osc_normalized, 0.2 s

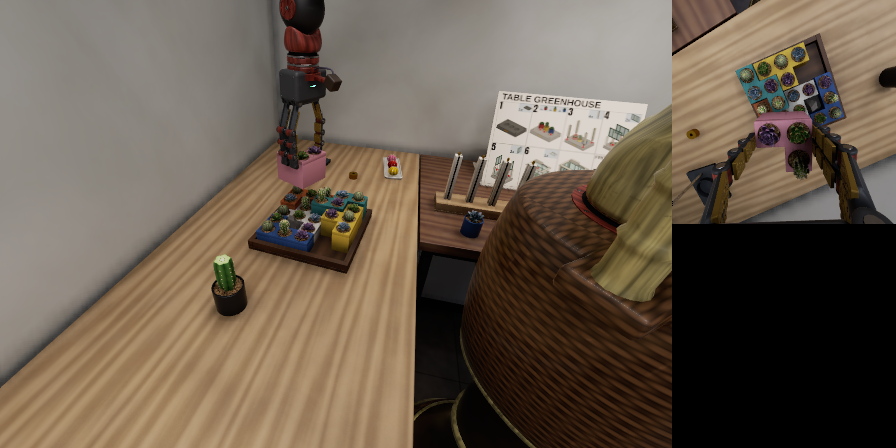R 549 308 181, 0 0 -100, -46 89 0, 82. Base. Camera -100 534 464, 74 -36 -57, -41 -91 4

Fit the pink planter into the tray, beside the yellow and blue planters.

[-0.220, 0.000, 0.015, -0.008, 0.009, -0.414, -0.06, 0.000, 0.000, 0.000]
